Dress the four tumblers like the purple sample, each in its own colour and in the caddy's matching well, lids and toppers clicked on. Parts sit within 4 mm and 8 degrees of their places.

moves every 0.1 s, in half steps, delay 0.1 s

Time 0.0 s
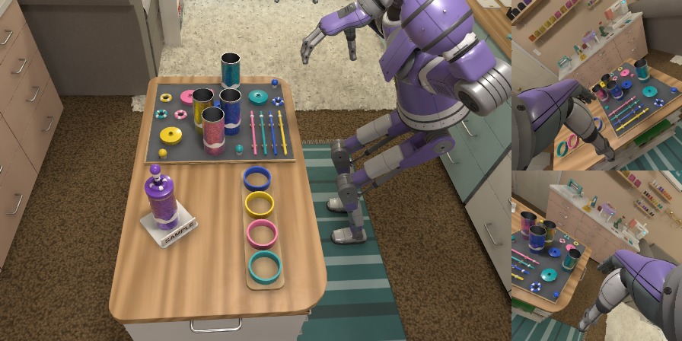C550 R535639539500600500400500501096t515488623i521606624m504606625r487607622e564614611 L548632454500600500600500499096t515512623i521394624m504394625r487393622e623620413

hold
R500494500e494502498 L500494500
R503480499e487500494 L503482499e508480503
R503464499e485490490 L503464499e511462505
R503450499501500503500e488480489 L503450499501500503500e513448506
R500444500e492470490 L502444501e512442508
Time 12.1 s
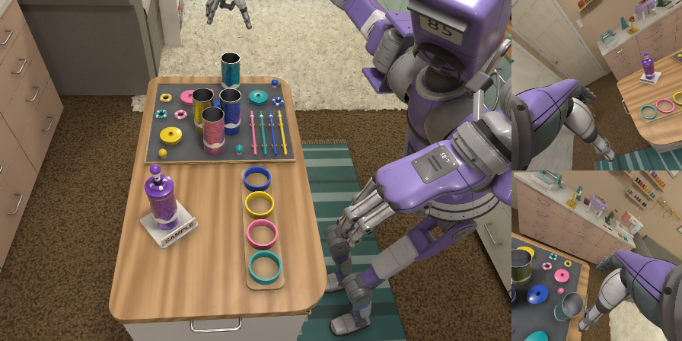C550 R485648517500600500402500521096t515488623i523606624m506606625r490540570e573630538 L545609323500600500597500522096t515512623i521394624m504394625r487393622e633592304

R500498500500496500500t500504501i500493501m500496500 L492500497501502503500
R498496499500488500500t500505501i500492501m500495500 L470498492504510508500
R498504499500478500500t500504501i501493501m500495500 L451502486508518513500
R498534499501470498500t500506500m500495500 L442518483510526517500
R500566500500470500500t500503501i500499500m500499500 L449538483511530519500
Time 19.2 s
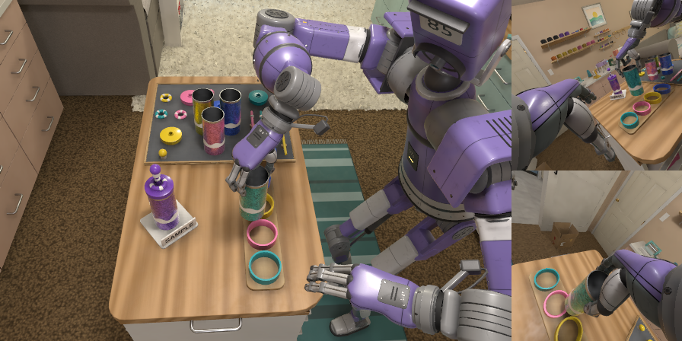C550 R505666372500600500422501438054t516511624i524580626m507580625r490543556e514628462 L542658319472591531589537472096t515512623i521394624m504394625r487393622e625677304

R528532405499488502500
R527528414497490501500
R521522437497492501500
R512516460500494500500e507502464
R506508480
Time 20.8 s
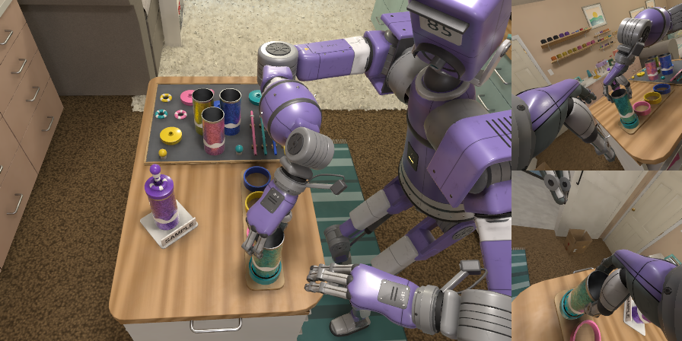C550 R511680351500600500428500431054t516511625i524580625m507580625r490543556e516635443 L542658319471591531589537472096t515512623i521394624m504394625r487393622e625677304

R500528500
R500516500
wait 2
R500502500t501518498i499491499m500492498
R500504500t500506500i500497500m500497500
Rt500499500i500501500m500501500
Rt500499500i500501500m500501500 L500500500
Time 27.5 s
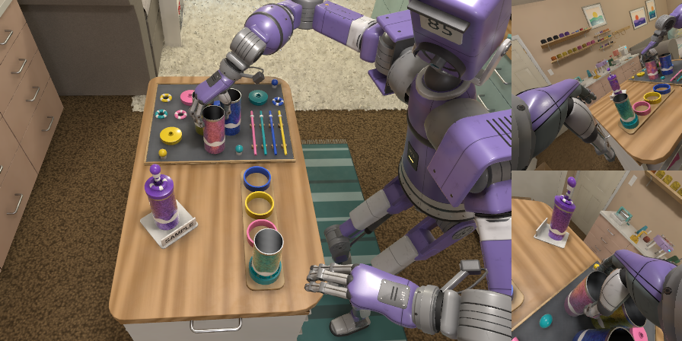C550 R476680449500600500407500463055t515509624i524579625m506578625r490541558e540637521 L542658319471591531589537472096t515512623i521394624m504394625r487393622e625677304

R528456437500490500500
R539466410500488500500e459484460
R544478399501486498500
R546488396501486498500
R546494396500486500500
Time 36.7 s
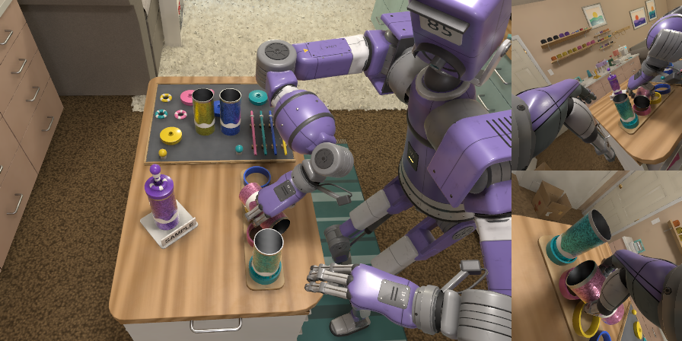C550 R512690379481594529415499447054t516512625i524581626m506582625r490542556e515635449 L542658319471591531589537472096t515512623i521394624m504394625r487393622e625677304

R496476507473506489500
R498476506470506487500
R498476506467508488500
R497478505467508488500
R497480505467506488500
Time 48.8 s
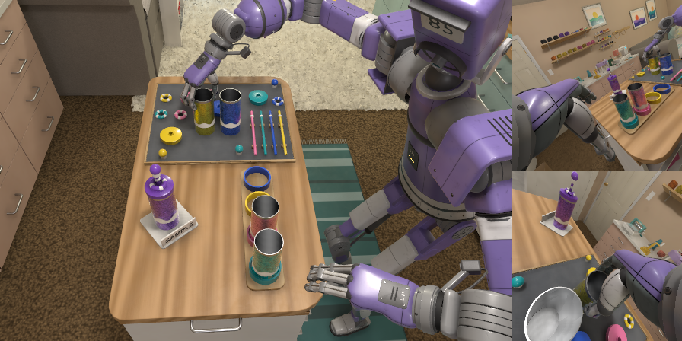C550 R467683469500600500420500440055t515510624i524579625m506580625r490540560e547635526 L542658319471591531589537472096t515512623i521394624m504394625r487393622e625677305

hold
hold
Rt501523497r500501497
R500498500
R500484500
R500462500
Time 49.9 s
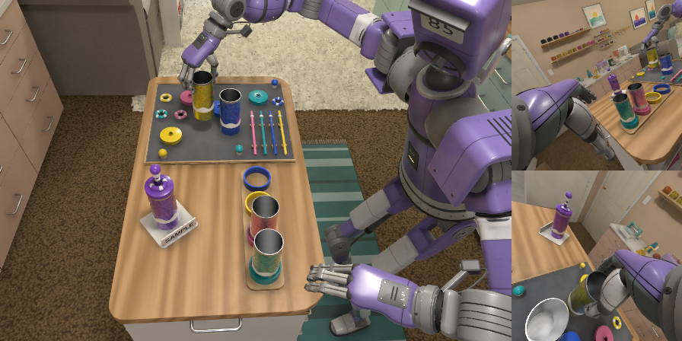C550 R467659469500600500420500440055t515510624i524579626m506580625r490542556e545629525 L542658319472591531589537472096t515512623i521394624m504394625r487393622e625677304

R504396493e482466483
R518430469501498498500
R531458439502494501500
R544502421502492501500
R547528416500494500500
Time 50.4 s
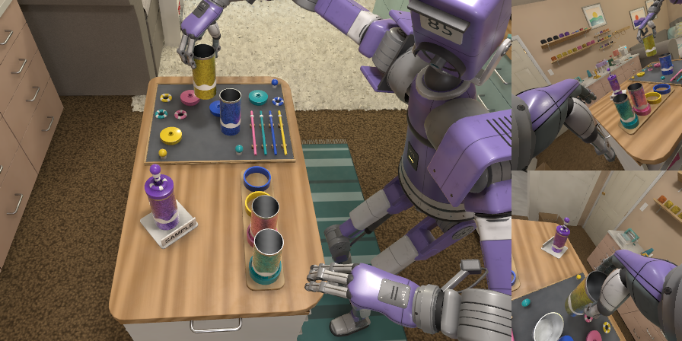C550 R473644458500600500422500438055t515510624i524579626m506580625r490542556e542624521 L542658319471591531589537472096t515512623i521394624m504394625r487393622e625677304

R548544414498494499500
R548546414498492499500e485504487
R547544416500492500500e481500482
R548544414500492500500
R548542414498492499500
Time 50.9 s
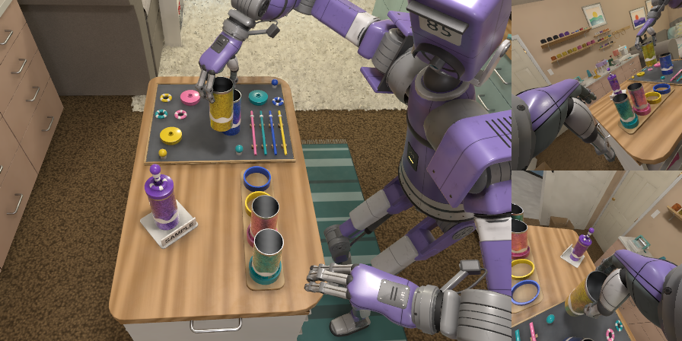C550 R486656436500600500426500433055t515510624i524579626m506580625r490542556e537625517 L542658319471591531589537472096t515512623i521394624m504394625r487393622e625677304

R548544414498494499500
R547542416500494500500
R547542416500492500500e462504453
R549540413500492500500e459502443
R549536413500494500500e458506440
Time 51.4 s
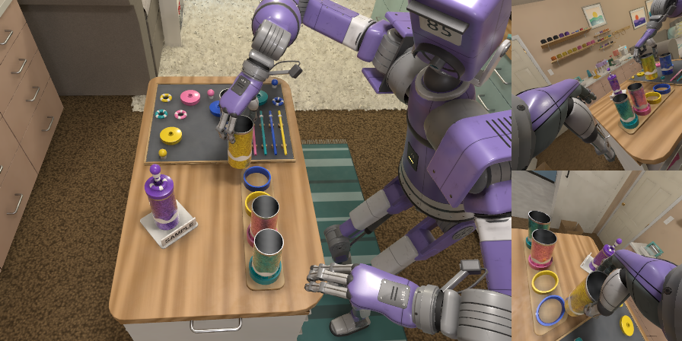C550 R497666415500600500430500429055t515510624i524579626m506580625r490542556e527627505 L542658319471591531589537472096t515512623i521394624m504394625r487393622e625677304

R546532420498494499500e463506434
R542524427498494499500
R531516446500494500500
R522512464
R510504482
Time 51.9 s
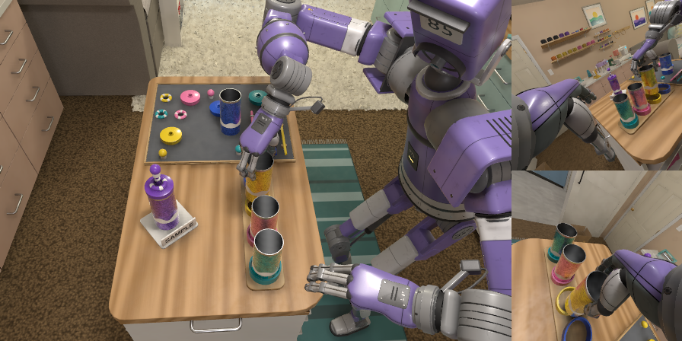C550 R508673397500600500434500425055t515510624i524579626m506580625r490542556e519628490 L542658319471591531589537472096t515512623i521394624m504394625r487393622e625677304

hold
hold
hold
hold
hold
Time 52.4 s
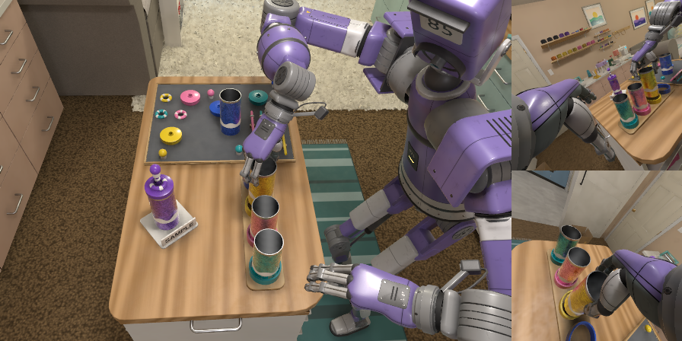C550 R509674396500600500434500425055t515510624i524579626m506580625r490542556e519629490 L542658319471591531589537472096t515512623i521394624m504394625r487393622e625677304

hold
R501508498
R502516494t503523497r500501500
R501524496
R499530497
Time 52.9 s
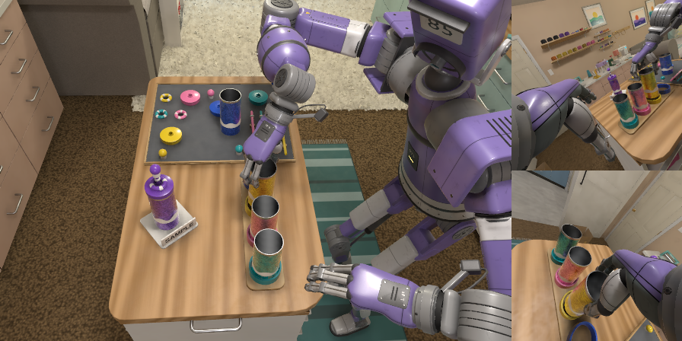C550 R509676395500600500434500425055t516510624i524579626m506580625r490543556e519630489 L542658319471591531589537472096t515512623i521394624m504394625r487393622e625677304

R500532500
R500528500
R502516501
R500504500t500523497
hold
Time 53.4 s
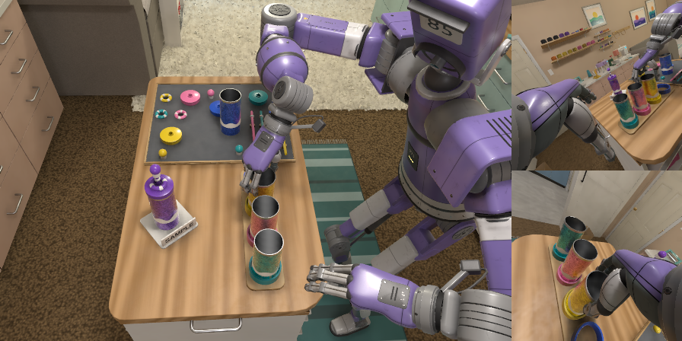C550 R509682395500600500434500425055t516510624i524579626m506579625r490543556e519634489 L542658319471591531589537472096t515512623i521394624m504394625r487393622e625677304

hold
R500504500t501518498i499491499m500492498
Rt500506500i500497500m500497500
Rt500499500i500501500m500501500
R500504500i500502500
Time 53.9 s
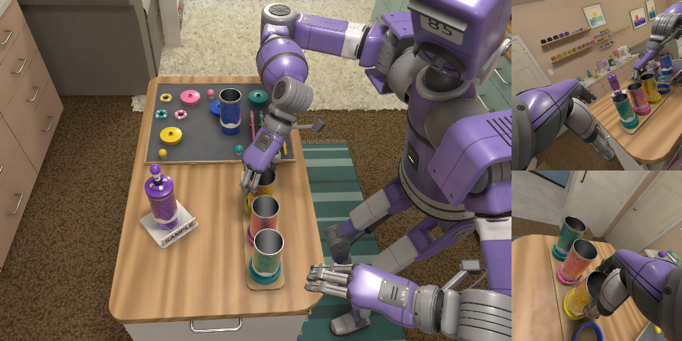C550 R509682395500600500434500425057t515508624i524580626m506580626r490543556e519634489 L542658319471591531589537472096t515512623i521394624m504394625r487393622e625677304

Rt501499500i500502500m500502500
Rt501498500i500503500m500502500
Rt501495500i500507500m500507500r500499501
R500496500t500491500i500512500m500512500r500499505
R500476500t499490500i500513500m500513500r500497506
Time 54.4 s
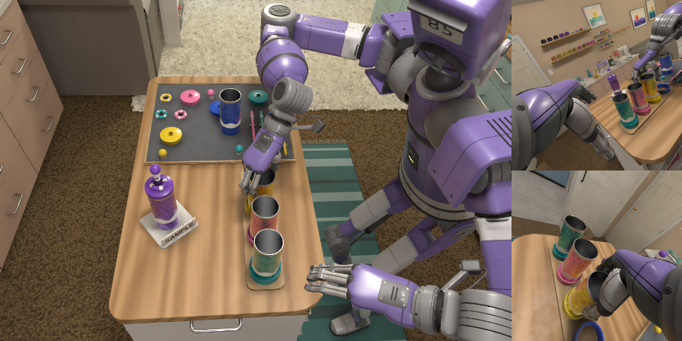C550 R509682395500600500434500425076t516500624i524591626m506591626r490542559e519634489 L542658319471591531589537472096t515512623i521394624m504394625r487393622e625677304

R500456500t499494500r500498506
R500444500r500499505e501464503
R499444504e503464507
R490454532500504500500t500501500r500500502e514474533
R481466564500508500500r500500501
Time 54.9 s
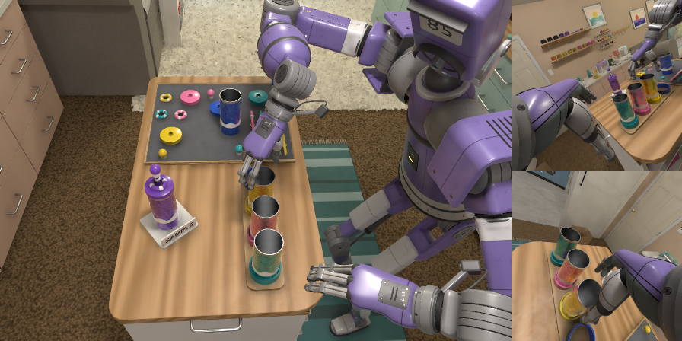C550 R508670397500600500433500426086t515496624i524597626m506597626r490540565e520627492 L542658318471591531589537472096t515512623i521394624m504394625r487393622e625677304

R474480589500510500500
R471488601500512500500
R470496602500512500500
R470498602500512500500e563502581
R471500601500512500500
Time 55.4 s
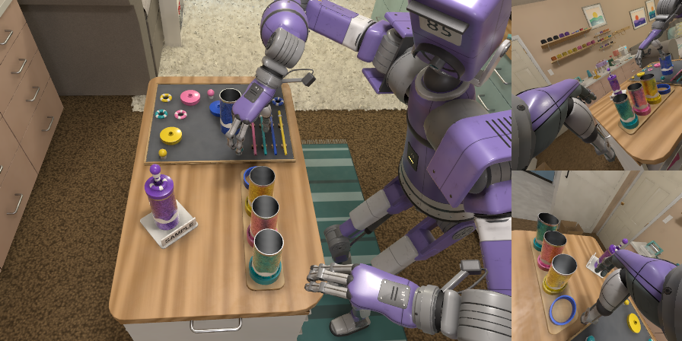C550 R500667423500600500426500433085t515497624i524597626m506597626r490540566e533628513 L542658319471591531588537472096t515512623i521394624m504394625r487393622e625677304

R471500601500512500500
R471502604501514498500
R471500604501512498500
R470502605502512501500
R471504604502512501500
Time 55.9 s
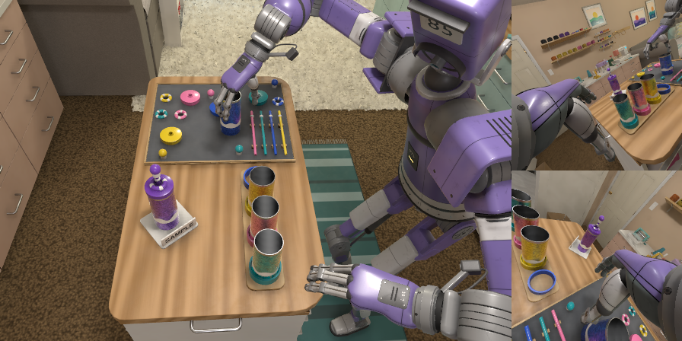C550 R493667450500600499419500442085t515497624i524597626m506597626r490540566e551630528 L542658319471591531589537472096t515512623i521394624m504394625r487393622e625677304

R474504596500512500500
R477502584500510500500
R482504563500508500500
R488504540501506498500
R494502520
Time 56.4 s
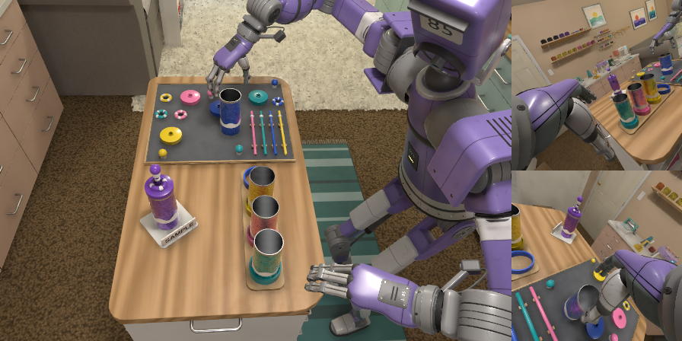C550 R487668469500600499414500449085t515497624i524597626m506597626r490540566e561631534 L542658319471591531589537472096t515512623i521394624m504394625r487393622e625677304

R498500506
hold
hold
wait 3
R498520499t500505500i500496500m500496500
R499540497
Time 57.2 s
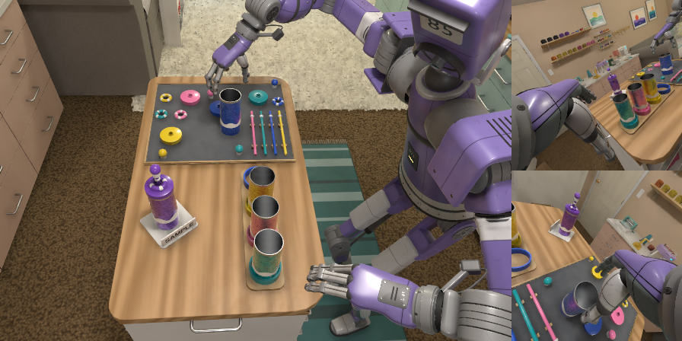C550 R487669470500600500414500449083t515498624i524596626m506596626r490540566e561632534 L542658319471591531589537472096t515512623i521394624m504394625r487393622e625677304

R499554497t500505500i500497500m500495500
R500554500t500504500i500497500m500495500
R500548500t500504500i500497500m500495500
R500538500t500504500i500497500m500495500
R500520500t500504500i500497500m500495500
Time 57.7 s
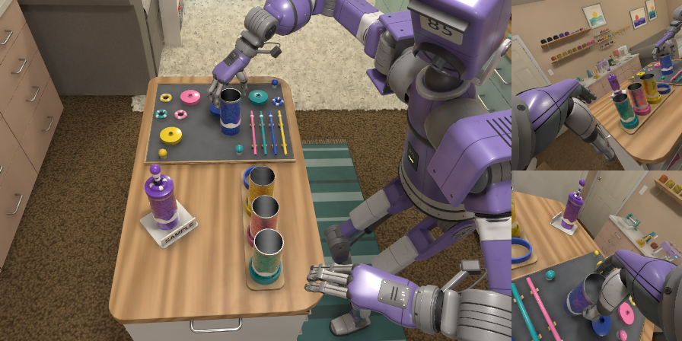C550 R487682470501600500414500449069t515506624i524590626m506588626r490540566e561634534 L542658319471591531589537472096t515512623i521394624m504394625r487393622e625677304

Rt500504500i500497500m500495500
R500500500t500504500i500497500m500495500
R500500500t500504500i500496500m500495500
Rt500504500m500495500
Rt500499500i500496500m500500499
Ri500496500
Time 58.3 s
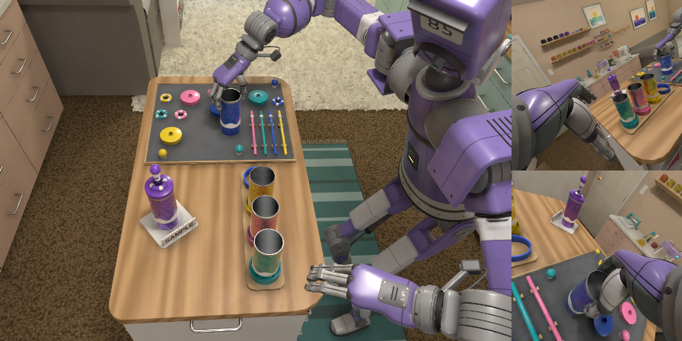C550 R487683470501600500414500449059t515508624i524582626m506582625r490540566e562634534 L542658319471591531589537472096t515512623i521394624m504394625r487393622e625677304

Ri500496500
Ri500495500
Rt500505500i500499500m500498500
Rt501514499i499496499m500494499r500500498
Rt501522498i499492499m500491499r500500497
Rt501522497i499489498m500490498r500500497
Rt501523497i499487499m500488498r500500497
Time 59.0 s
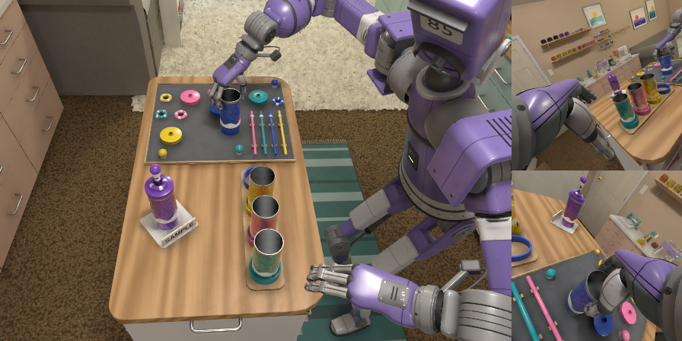C550 R487683470501600500414500449055t515511624i524581625m506581625r490540563e562634534 L542658319471591531589537472096t515512623i521394624m504394625r487393622e625677304

Rr500500497
R500500500r500500497
Rr500501497
hold
Rr500501498
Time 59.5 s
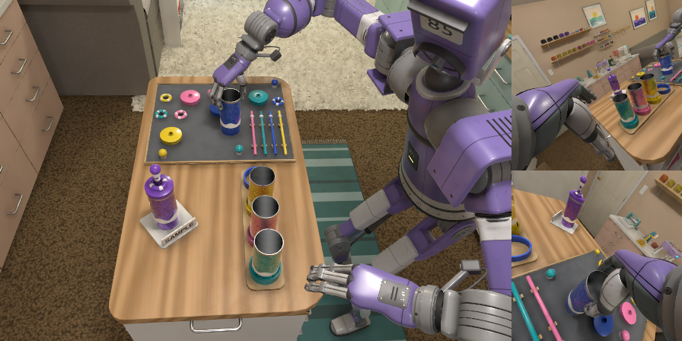C550 R487683470500600500414500449055t515511624i524580626m506580625r490541558e562634534 L542658319471591531589537472096t515512623i521394624m504394625r487393622e625677304

hold
R500498500r500501498
R500482500
R501466496
R510452471501492503500
R521452440500484500500
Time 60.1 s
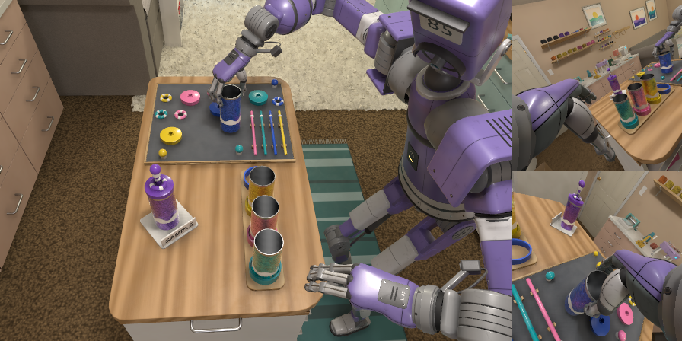C550 R488677468500600500415500447055t515511624i524580626m506580625r490542556e561633534 L542658319471591531589537472096t515512623i521394624m504394625r487393622e625677304

R528456415500478500500e457488481
R533466404500476500500e450484474
R538478400500476500500
R541492400500474500500
R541504400500474500500
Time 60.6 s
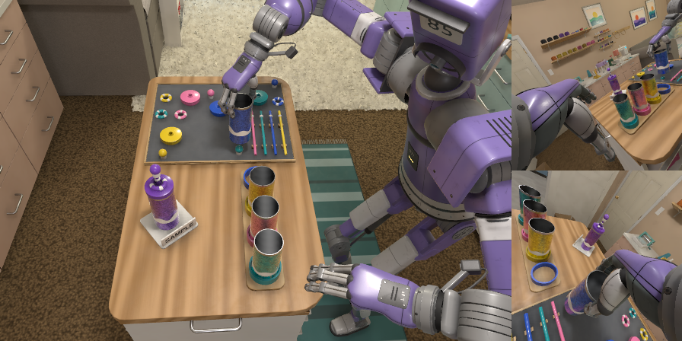C550 R497669443500600500428500430055t515511624i524580626m506580625r490542556e548630527 L542658319471591531589537472096t515512623i521394624m504394625r487393622e625677304

R539510399498474499500
R538514408498474499500e445498453
R534516417500476500500e449496451
R529514435500482500500
R519508457498490499500
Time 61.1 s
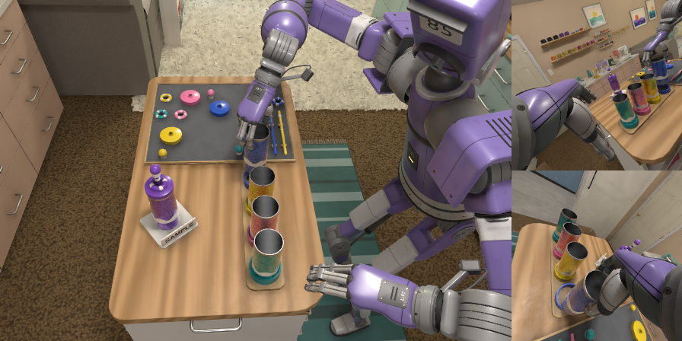C550 R506673420500600501445501417054t515511624i524581626m506579625r490542556e534630514 L542658319471591531589537472096t515512623i521394624m504394625r487393622e625677304

R509504480498496499500
hold
hold
hold
hold
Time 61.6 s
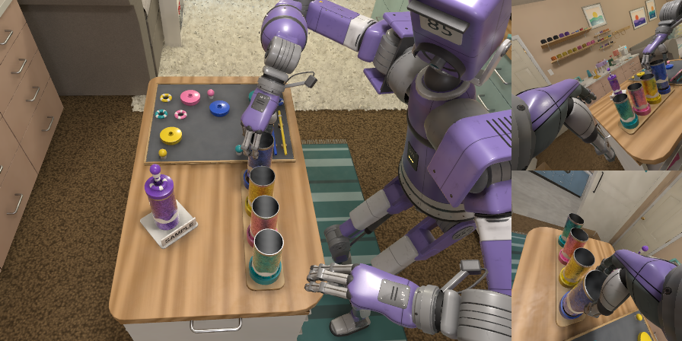C550 R507674418500600500446500416054t515511624i524580626m506579625r490542556e532631512 L542658319471591531589537472096t515512623i521394624m504394625r487393622e625677304

hold
hold
R498506499
R496516499
R496526499
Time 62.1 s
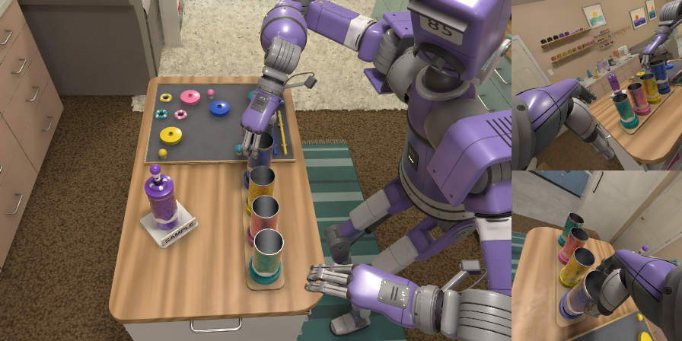C550 R507675418501600500446500416054t515511624i524580626m506579625r490542556e532631512 L542658319471591531589537472096t515512623i521394624m504394625r487393622e625677304

R499530502
R500532500
R500528500
R500514500
R502504501
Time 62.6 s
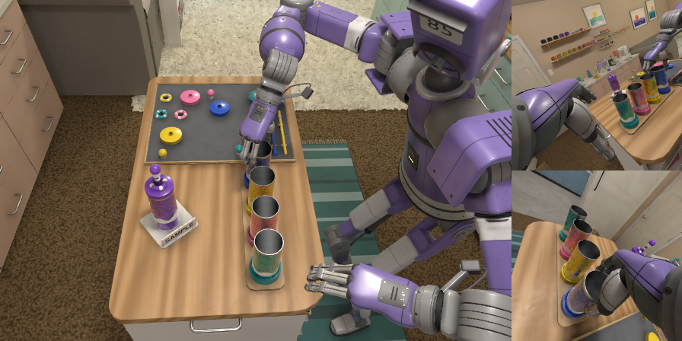C550 R507682418500600500446500416054t515511624i524580626m506579625r490542556e532635513 L542658319471591531589537472096t515512623i521394624m504394625r487393622e625677304

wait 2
R500504500t502517498i499491499m500493498r500501500
R500506500t501506500i500497500m500497500r500501500
Rt500499500i500501500m500501500r500499500
Rt500499500r500499500
Rt500499500i500502500m500502500
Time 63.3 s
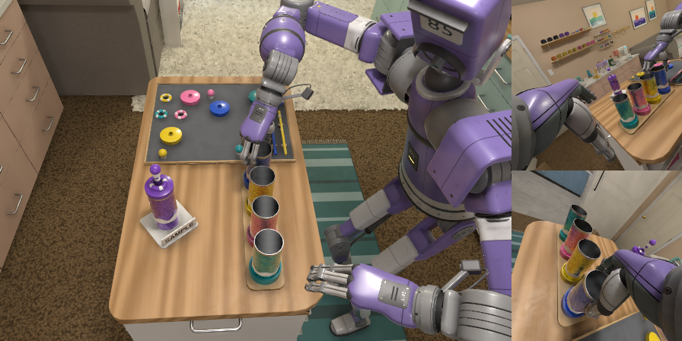C550 R507683418500600500446500416058t515508624i524582626m506580625r490542556e532635513 L542658319471591531589537472096t515512623i521394624m504394625r487393622e625677304

Rt500498500i500502500m500502500
Rt500495500i500506500m500507500r500500502
R500496500t500490500i500511500m500512500r500499505
R500476500t500489500i499512500m500513500r500499505
R500454500t500493500m500509500r500499506
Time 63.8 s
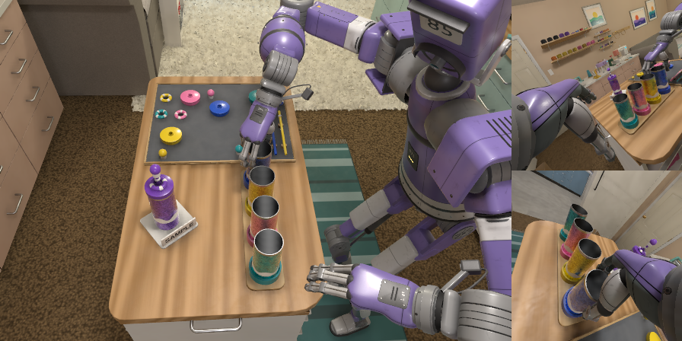C550 R507681418500600500446500416079t515499625i524594626m506593625r490541560e532634513 L542658319471591531589537472096t515512623i521394624m504394625r487393622e625677304

R500444500r500499505e500468500
R499446504500498500500
R494458534r500500502
R488478571500498500500
R485496598
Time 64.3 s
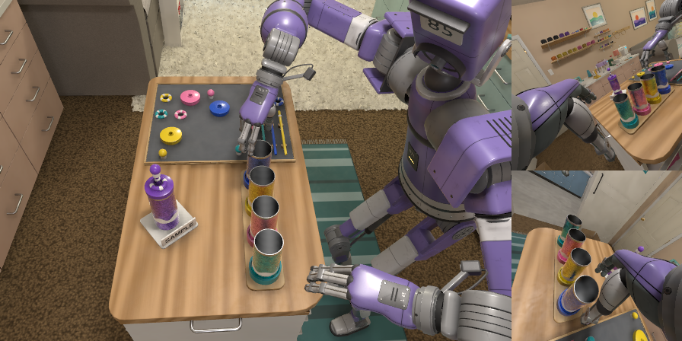C550 R506669425500600500447500415086t514496625i523597626m506597625r490540566e537629518 L542658318471591531589537472096t515512623i521394624m504394625r487393622e625677304

R488512608500498500500
R489522609500498500500
R492526608500496500500
R497530609
R500532611
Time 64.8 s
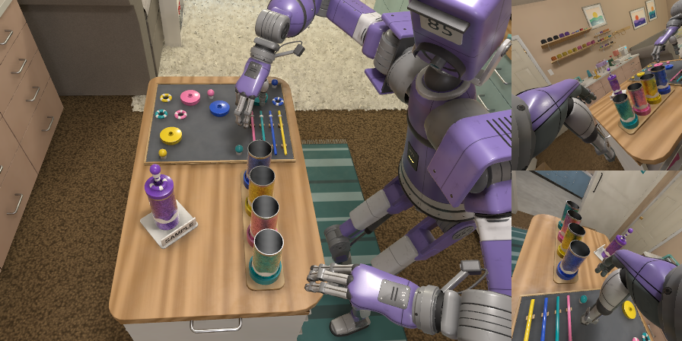C550 R503675453500600499449499414086t514496625i523597626m506597625r490540566e560633533 L542658319471591531589537472096t515512623i521394624m504394625r487393622e625677304

R502532608503498499500
R505534607503496499500
R507536604
R510540603500498500500e560502514
R514544604500498500500e558504510
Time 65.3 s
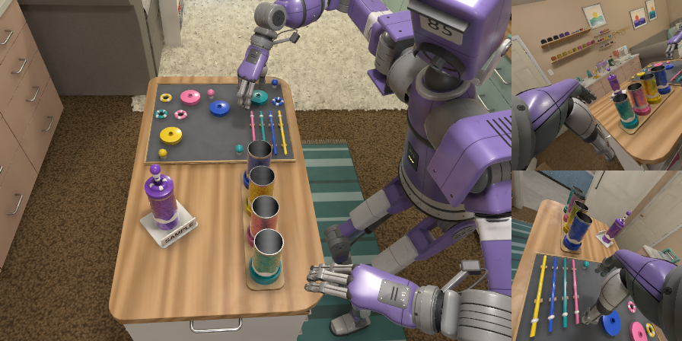C550 R505684482500600500451500413086t514496625i523597626m506597625r490540566e579632539 L542658319471591531589537472096t515512623i521394624m504394625r487393622e625677304

R518546599500496500500e544506506
R517546593
R516546583
R515536561503498499500
R510524538
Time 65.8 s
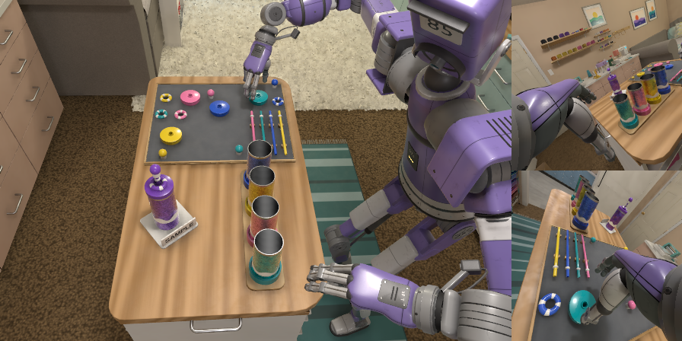C550 R509696505500600500453500412086t514496625i523597626m506597625r490540566e588633540 L542658319471591531589537472096t515512623i521394624m504394625r487393622e625677304

R504512519
R501504506500500500500
R500500500
hold
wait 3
R499522497t501504500i500497500m500495500
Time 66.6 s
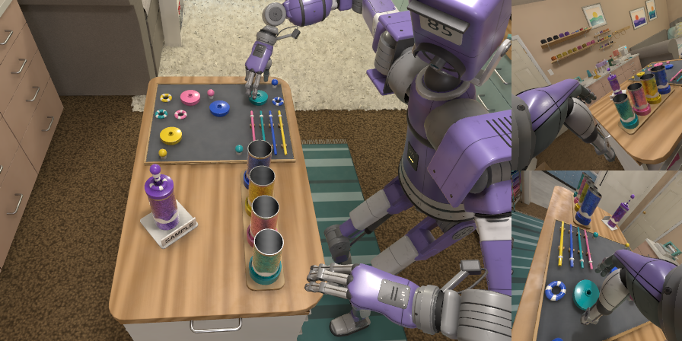C550 R510697506500600500453500412086t514496625i523597626m506597625r490540566e589633540 L542658319471591531589537472096t515512623i521394624m504394625r487393622e625677304

R498542496
R498548496t500504500i500497500m500495500
R498540499t500504500i500497500m500495500
R501524498t500504500m500495500
R500508500t500504500i500497500m500495500
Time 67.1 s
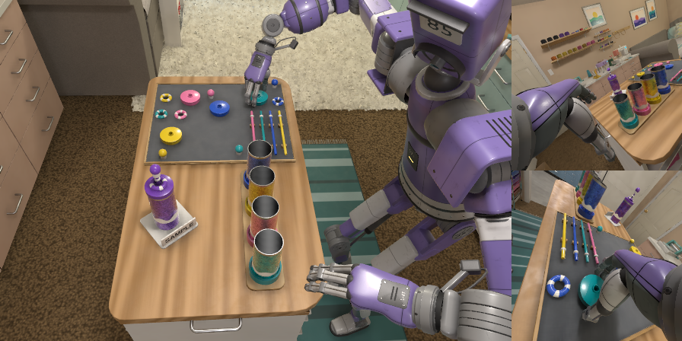C550 R509707506500600500453500412072t515503625i523592626m506588625r490540566e585633540 L542658319471591531589537472096t515512623i521394624m504394625r487393622e625677304

Rt500504500i500497500m500495500
Rt500504500m500495500
Rt500504500i500497500m500495500
Rt500504500i500497500m500495500
Rt500499500m501500500
Ri501497500
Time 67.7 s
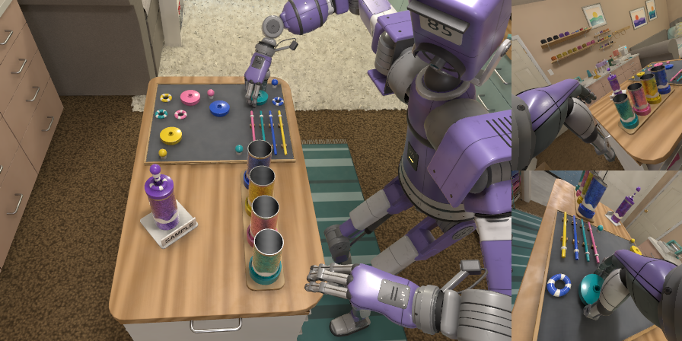C550 R509707506500600500453500412062t515507625i523586626m506582625r490540566e585633540 L542658319471591531589537472096t515512623i521394624m504394625r487393622e625677304

Rm500501500
Ri500497500
Ri500496500
hold
Ri500496500
Rt500507500m500497500
Rt501524498i499490499m500489498r500500498
Rt503539492i498482497m500482495r500500497
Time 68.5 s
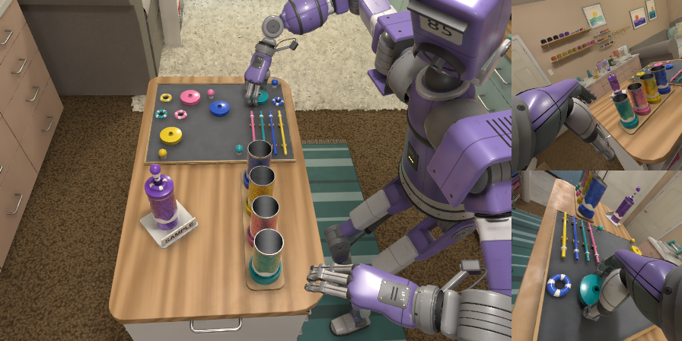C550 R509707506500600500453500412059t515507625i524581626m506581625r490540566e585633540 L542658319471591531589537472096t515512623i521394624m504394625r487393622e625677304

Rt503543490i498479496m500480494r500500497
Rt504544488i498475494m499478493r500500497
Rr500500497
Rm500478494r500500497
Ri497476495r500501497
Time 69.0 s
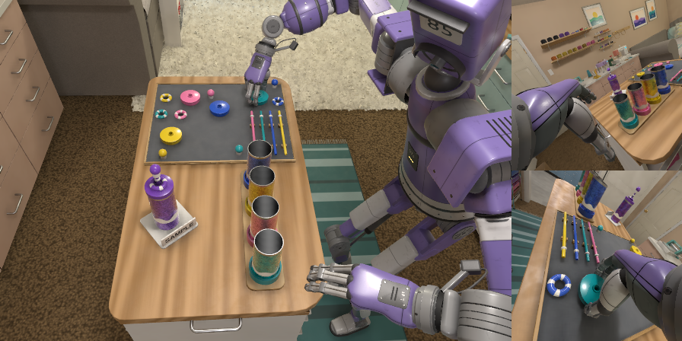C550 R509707506500600500453500412055t515510625i524580625m505579625r490540561e585633540 L542658319471591531589537472096t515512623i521394624m504394625r487393622e625677304

hold
Rr500501497
hold
R500498500
R500484500r500501499
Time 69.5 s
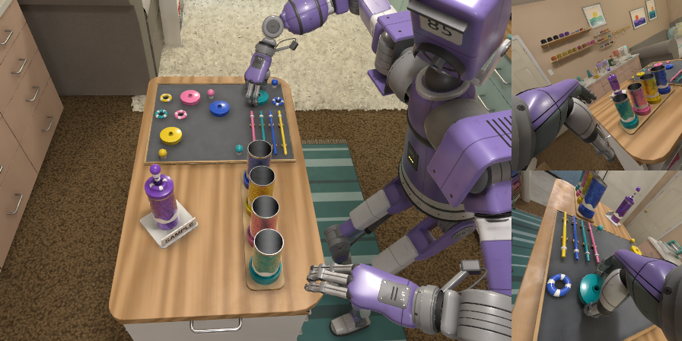C550 R509707506500600500453500412056t515509625i524580625m506579625r490542556e585633540 L542658319471591531589537472096t515512623i521394624m504394625r487393622e625677304

R499468494
R496452471
R493444442500502500500
R492438422
R492438412500502500500
